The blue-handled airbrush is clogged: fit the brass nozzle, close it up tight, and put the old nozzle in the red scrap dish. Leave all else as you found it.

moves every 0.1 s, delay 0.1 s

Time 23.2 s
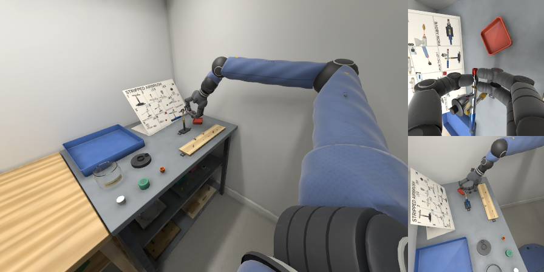C533 R474587460448575541560566454004t500485658i515510660m485512660e617523376

R500499499511499515500t500508496
R500499499510499515500t500507496
R501498499510500515500
R500499498511500514500
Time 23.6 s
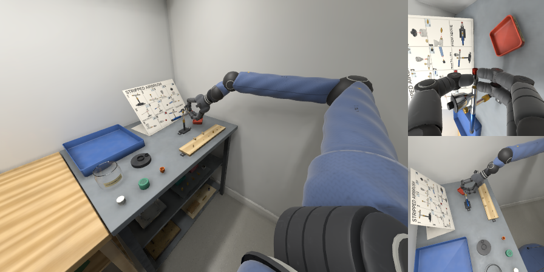C533 R474587461435557550546582465004t500485658i515511660m485513660e629536371

R500499498511500513500
R500498499507500509500
R500498499
hold
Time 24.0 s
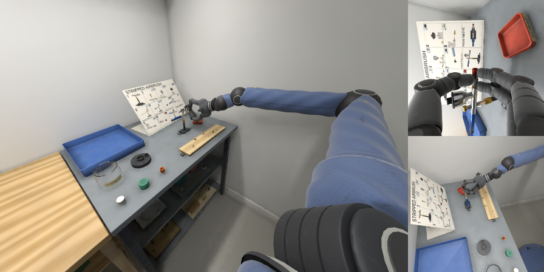C533 R474586461428541556533591475004t500485658i515511660m485513660e635543367

hold
R505498505
R509498511499500500500
R510498512495502498500e498493501
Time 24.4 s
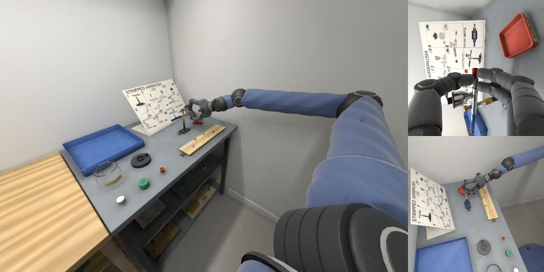C533 R475586463428541556532591475004t500484658i515511660m485512660e636543367

R508498511490504495500
R506496510485505492500
R506497509480507489500
R507496508478510489500i500495497m500494497
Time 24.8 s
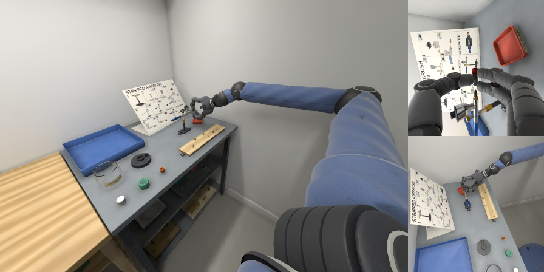C533 R479587468434555552537583459004t500484658i515511660m485512660e629535371

R509497506476514489500
R512501502475519489500e459464520
R513503498474524490500e456464519
R516506494475530491500e457469517
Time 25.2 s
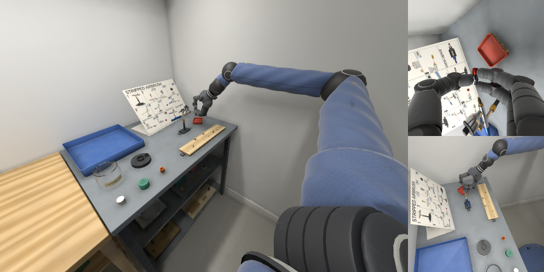C533 R484588470453578541534559427004t500484658i515511660m485512660e614522378

R519510491475534492500e458475516
R520512489475536492500e457479516
R520513489475537492500e455483517
R518518489476537492500e453481515
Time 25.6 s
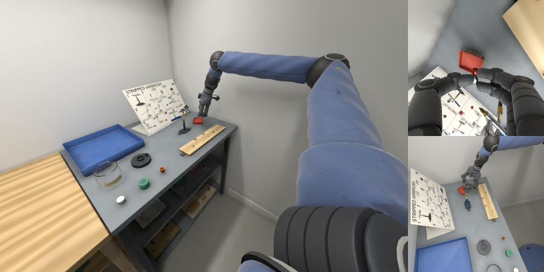C533 R494594466480595523490522403004t500484658i515511660m485512660e599513383

R515522491478535492500e454483513
R510528494483531492500e456487512
R505534496488526493500e461496513
R502531498493520494500e470504512
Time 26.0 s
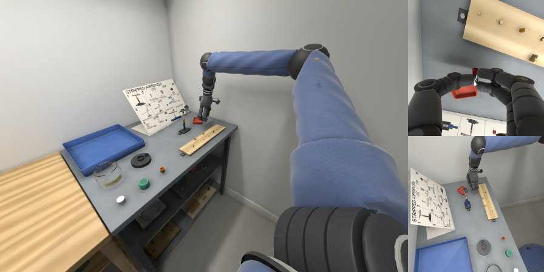C533 R499604463494600505453502412004t500484658i515511660m485512660e584508387

R501523499496513496500e479509510
R500512498498507498500
hold
hold
